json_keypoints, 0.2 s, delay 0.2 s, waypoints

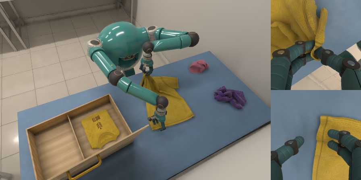R 695 -19 58, 20 -1 -98, -98 -2 -20, 42, tips 0 -30 146, 12 29 147, -12 29 147. L 325 67 157, 5 4 -100, -72 -69 -6, 0, tips 0 5 142, 12 -7 145, -12 -6 144. Base. Camera 968 -374 1030, -50 28 -82, 42 90 5
{"right": {"points": [671.3, -17.2, 175.1, 725.9, -18.0, 63.8, 665.0, -19.5, 51.3], "thumb": [0.0, -30.2, 145.6], "index": [11.5, 29.0, 146.8], "middle": [-11.5, 29.2, 146.8]}, "left": {"points": [319.4, 62.6, 277.2, 317.7, 60.1, 156.8, 332.1, 74.0, 158.0], "thumb": [0.0, 4.9, 141.9], "index": [11.5, -6.6, 144.8], "middle": [-11.5, -5.9, 144.4]}, "base": [0.0, 0.0, 0.000]}

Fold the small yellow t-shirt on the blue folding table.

{"right": {"points": [635.5, -40.9, 205.7, 693.1, -42.1, 94.5, 622.7, -43.8, 81.2], "thumb": [0.0, -35.5, 145.6], "index": [11.5, 34.3, 146.8], "middle": [-11.5, 34.1, 146.8]}, "left": {"points": [319.2, 62.3, 277.4, 317.9, 59.8, 157.0, 332.2, 73.8, 158.2], "thumb": [0.0, -16.0, 128.9], "index": [11.5, 12.1, 135.5], "middle": [-11.5, 11.8, 135.3]}, "base": [0.1, 0.5, 0.000]}
